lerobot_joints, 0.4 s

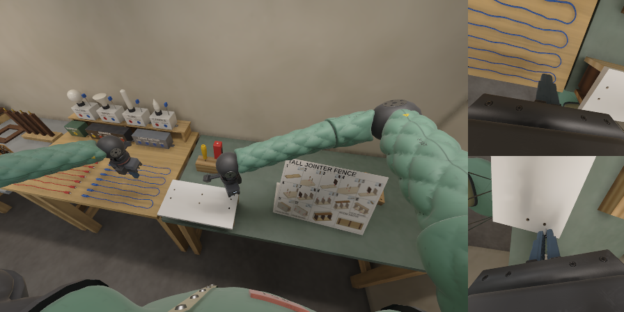R joints 81 23 -112 120 65 -74 -10, 542 52 192, 9 -1 -100, 92 39 7, 6. L joints 54 78 -80 114 -110 66 33, 607 507 183, 9 -1 -100, -11 -99 0, 0. Torso joints 905. Base. Camera 142 12 863, 67 4 -74, 7 -100 0
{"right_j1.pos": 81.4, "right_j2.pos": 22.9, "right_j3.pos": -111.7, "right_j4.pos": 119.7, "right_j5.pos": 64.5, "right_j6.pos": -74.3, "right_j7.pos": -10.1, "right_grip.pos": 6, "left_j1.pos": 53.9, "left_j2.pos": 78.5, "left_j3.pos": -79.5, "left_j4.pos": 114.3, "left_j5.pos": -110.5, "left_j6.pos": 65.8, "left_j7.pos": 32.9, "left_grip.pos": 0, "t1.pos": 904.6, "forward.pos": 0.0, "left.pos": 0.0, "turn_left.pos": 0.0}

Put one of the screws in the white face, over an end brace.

{"right_j1.pos": 80.7, "right_j2.pos": 22.9, "right_j3.pos": -112.1, "right_j4.pos": 119.4, "right_j5.pos": 63.8, "right_j6.pos": -74.0, "right_j7.pos": -10.0, "right_grip.pos": 0, "left_j1.pos": 53.9, "left_j2.pos": 78.5, "left_j3.pos": -79.5, "left_j4.pos": 114.3, "left_j5.pos": -110.5, "left_j6.pos": 65.8, "left_j7.pos": 32.9, "left_grip.pos": 0, "t1.pos": 904.7, "forward.pos": 0.0, "left.pos": 0.0, "turn_left.pos": 0.0}
